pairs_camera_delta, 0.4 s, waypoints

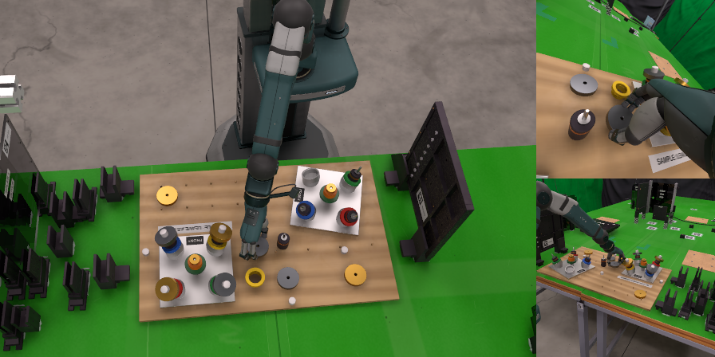R -26 175 1502, 11 56 82, -44 77 -46, 49, tips 16 15 124, 21 79 125, 4 80 125. Base. Camera 1448, 6 -48 -88

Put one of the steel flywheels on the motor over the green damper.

position x=+7 y=-28 z=-43 rotation rx=+0.2 ry=-0.9 rz=-0.6 grip=-15 thumb thumb_x=+1 thumb_y=+18 thumb_z=-3 index index_x=-1 index_y=-13 index_z=-2 middle middle_x=+0 middle_y=-7 middle_z=-1 | base forward=+0 left=+0 turn_left=+0.0
